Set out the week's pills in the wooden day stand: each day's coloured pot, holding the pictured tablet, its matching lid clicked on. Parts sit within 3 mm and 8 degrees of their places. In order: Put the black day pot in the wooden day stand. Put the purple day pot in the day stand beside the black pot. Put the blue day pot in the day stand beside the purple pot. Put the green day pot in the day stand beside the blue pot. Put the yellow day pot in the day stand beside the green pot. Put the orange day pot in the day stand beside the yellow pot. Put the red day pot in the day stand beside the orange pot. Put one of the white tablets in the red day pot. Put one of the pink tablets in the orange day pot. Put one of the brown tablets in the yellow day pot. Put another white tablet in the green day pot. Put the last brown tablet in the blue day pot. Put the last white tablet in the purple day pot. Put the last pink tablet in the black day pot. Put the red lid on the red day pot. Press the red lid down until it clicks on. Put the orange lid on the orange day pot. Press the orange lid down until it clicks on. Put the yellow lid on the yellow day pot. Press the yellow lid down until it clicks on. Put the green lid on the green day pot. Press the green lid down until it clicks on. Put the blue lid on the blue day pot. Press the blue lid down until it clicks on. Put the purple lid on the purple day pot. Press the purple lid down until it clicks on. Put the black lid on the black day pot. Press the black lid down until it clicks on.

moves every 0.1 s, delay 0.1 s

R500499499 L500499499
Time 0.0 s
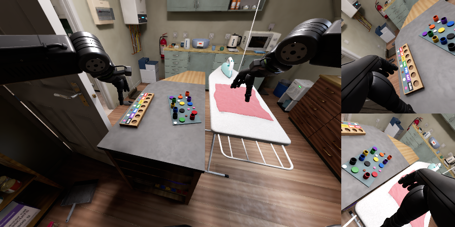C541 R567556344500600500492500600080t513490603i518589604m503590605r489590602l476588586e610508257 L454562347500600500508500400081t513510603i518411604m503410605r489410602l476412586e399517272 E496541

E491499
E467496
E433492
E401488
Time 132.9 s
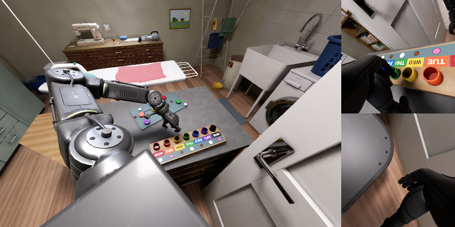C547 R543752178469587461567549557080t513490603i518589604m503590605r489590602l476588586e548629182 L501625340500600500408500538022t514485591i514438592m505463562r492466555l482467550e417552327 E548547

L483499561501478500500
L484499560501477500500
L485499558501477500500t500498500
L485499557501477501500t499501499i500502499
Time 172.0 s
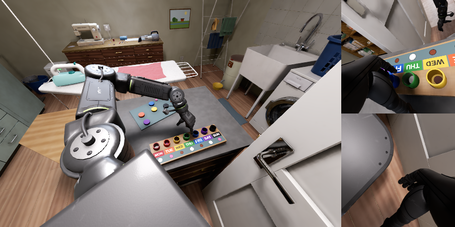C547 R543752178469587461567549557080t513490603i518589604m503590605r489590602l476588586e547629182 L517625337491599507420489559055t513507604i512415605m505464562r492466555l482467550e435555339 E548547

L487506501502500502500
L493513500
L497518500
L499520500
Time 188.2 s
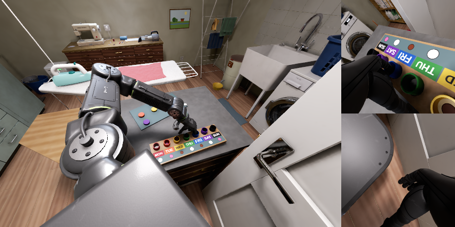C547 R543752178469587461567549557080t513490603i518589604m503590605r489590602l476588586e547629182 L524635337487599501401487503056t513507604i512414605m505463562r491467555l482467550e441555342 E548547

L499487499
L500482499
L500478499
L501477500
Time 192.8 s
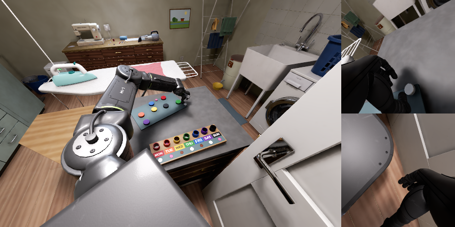C547 R543752178469587461567549557080t513490603i518589604m503590605r489590602l476588586e547629182 L527637405500600500440500420018t514482590i514439591m505464562r491466555l482467550e460560346 E548547

L500516498
L500512498
L500506499
L500503499t500498500i500502500
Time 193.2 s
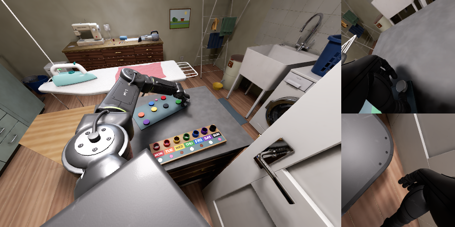C547 R543752178469587461567549557080t513490603i518589604m503590605r489590602l476588586e547629181 L527643405500600500440500420018t514482590i514439591m505464562r491466555l482467550e461563346 E548547

L500502499t500495500i500505500
hold
Li500505500
Lt500498500i500505500
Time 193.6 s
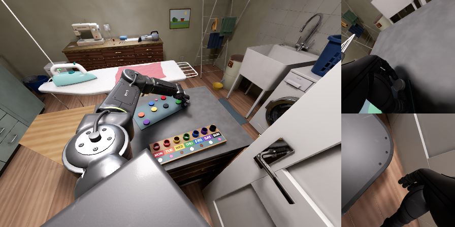C547 R543752178469587461567549557080t513490603i518589604m503590605r489590602l476588586e547629181 L527644405500600500440500420011t514478590i514444591m505464562r491466555l482467550e462563346 E548547

hold
Lt500501499i500501499
Lt500499499i500502499m500500498r500500498l501500498
Lm500500497
L500497499t501496499i501503499r500500497
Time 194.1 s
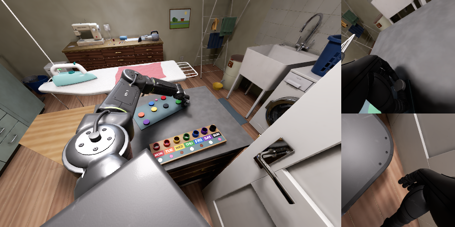C547 R543752178469587461567549557080t513490603i518589604m503590605r489590602l476588586e547629181 L527644405500600500440500420011t514478590i515446591m505464561r491466554l482467549e462563346 E548547

L500492498m500500497l500500498
L501484496500502500500i500504499m500500497r500500498
L502475491500504500500i500504499r500500498l500500498e490485500
L506468481500507500500m500499498
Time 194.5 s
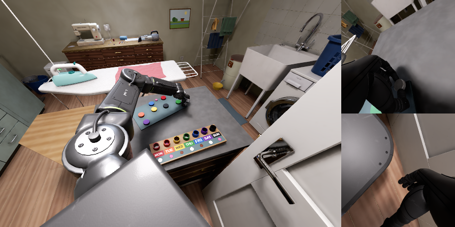C547 R543752177469587461567549557080t513490603i518589604m503590605r489590602l476588586e547629182 L528640404500600500439500421009t515477590i515446592m505464557r491466552l482467547e460561346 E548547

L510465467500511500500r500499498l500499498
L514470454500514501500
L517478445500516501500
L520487439499517500500
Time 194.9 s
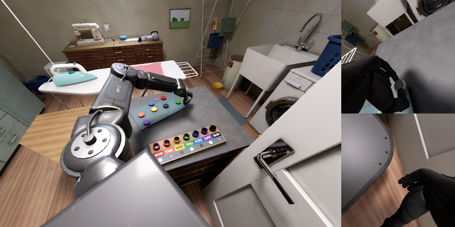C547 R543752178469587461567549557080t513490603i518589604m503590605r489590602l476588586e547629182 L531630393500600501429500429010t515476590i515446592m505463556r492465550l482466545e453556345 E548547

L521494436499518500500
L521498435499519500500e499498500
L521500435499519500500e504498501
L521500435499518500500e507499502
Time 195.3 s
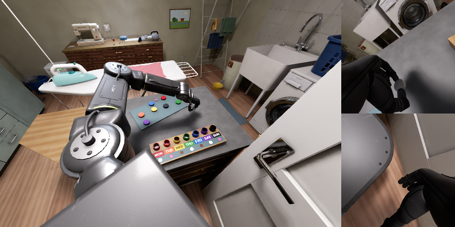C547 R543752178469587461567549557080t513490603i518589604m503590605r489590602l476588586e547629182 L539628372500600501416500446010t515476590i515446592m505463556r492465550l482466545e451555345 E548547

L521499436499517500500e511501502
L519500442499514500500e513502503
L516500450500511500500e513502503
L512500461500508500500
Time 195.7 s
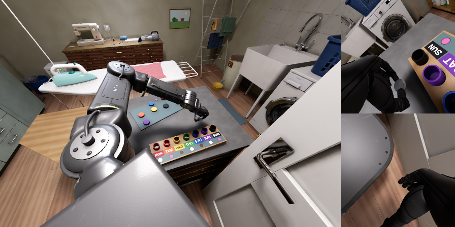C547 R543752178469587461567549557080t513490603i518589604m503590605r489590602l476588586e547629182 L546628349500600501407500464010t515476590i515446592m505463556r492465550l482466545e455555346 E548547

L508499472
L505499483499503500500t499498499
hold
hold
